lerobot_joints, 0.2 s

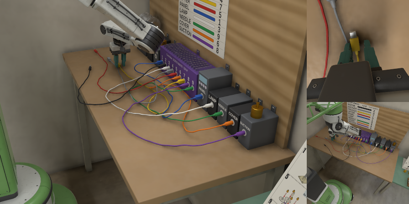R joints 21 51 -119 120 40 -79 19, 575 312 858, -1 19 -98, 100 2 -1, 27. Torso joints 552. Base. Camera 121 -1336 1553, 32 82 -48, 93 -37 -2
{"j1.pos": 21.5, "j2.pos": 51.0, "j3.pos": -118.9, "j4.pos": 120.0, "j5.pos": 39.7, "j6.pos": -78.7, "j7.pos": 18.6, "grip.pos": 29, "t1.pos": 551.8, "forward.pos": 0.0, "left.pos": 0.0, "turn_left.pos": 0.0}

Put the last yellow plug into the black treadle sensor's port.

{"j1.pos": 21.5, "j2.pos": 50.9, "j3.pos": -119.1, "j4.pos": 119.7, "j5.pos": 39.4, "j6.pos": -78.4, "j7.pos": 18.5, "grip.pos": 0, "t1.pos": 551.5, "forward.pos": -0.1, "left.pos": 0.0, "turn_left.pos": 0.0}
